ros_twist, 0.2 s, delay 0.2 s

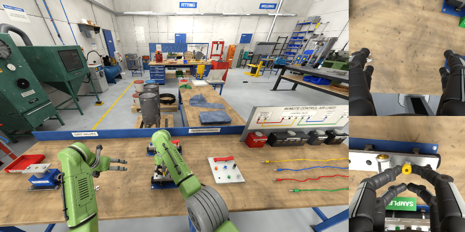R 533 33 99, 0 0 -100, -9 100 0, 13, tips 18 -15 147, 18 15 147, -18 8 144, -18 -8 144. L 516 314 158, 38 -9 -92, 11 -98 15, 126, tips 18 74 147, 18 -74 147, -18 -74 147, -18 74 147. Base. Camera 123 -4 736, 84 -5 -54, -6 -100 0

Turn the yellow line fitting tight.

right_twist: {linear: {x: 0.000, y: -0.001, z: -0.001}, angular: {x: 0.00, y: 0.01, z: -0.03}}
right_gripper: {position: 0.001}
right_thumb: {thumb_x: 0.004, thumb_y: -0.009, thumb_z: 0.001}
right_index: {index_x: 0.000, index_y: 0.015, index_z: 0.005}
right_middle: {middle_x: 0.000, middle_y: 0.014, middle_z: 0.000}
right_ring: {ring_x: 0.000, ring_y: -0.015, ring_z: 0.000}
left_twist: {linear: {x: 0.000, y: 0.000, z: 0.000}, angular: {x: 0.00, y: 0.00, z: 0.00}}
left_gripper: {position: 0.126}
left_thumb: {thumb_x: 0.000, thumb_y: 0.000, thumb_z: 0.000}
left_index: {index_x: 0.000, index_y: 0.000, index_z: 0.000}
left_middle: {middle_x: 0.000, middle_y: 0.000, middle_z: 0.000}
left_ring: {ring_x: 0.000, ring_y: 0.000, ring_z: 0.000}
cmd_vel: {linear: {x: 0.000, y: 0.000}, angular: {z: 0.00}}
